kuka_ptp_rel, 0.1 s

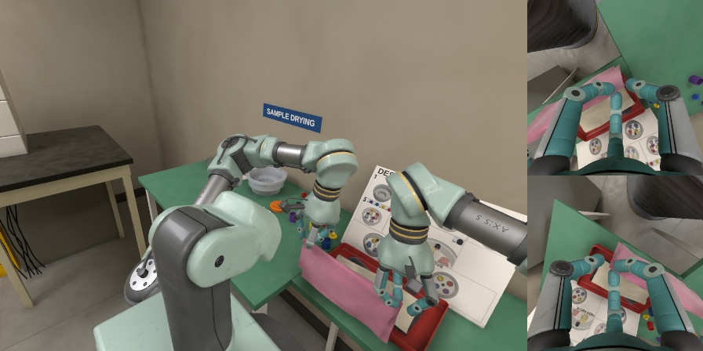R joints 117 21 -86 106 -110 131 130, 396 -77 179, 0 -14 -99, 0 99 -14, 13, tips 0 -26 146, 8 2 142, -8 2 142. L joints 116 31 -85 111 -114 136 122, 397 146 181, -1 14 -99, -1 99 14, 12, tips 0 26 147, 11 -3 143, -5 -1 141. Torso joints 246. Base. Camera -42 -163 616, 59 68 -44, 76 -65 3

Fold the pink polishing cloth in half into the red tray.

R: GRIP(0.0)
L: GRIP(0.0)
SET_base({forward 1.7, left -3.6, turn_left -0.04})
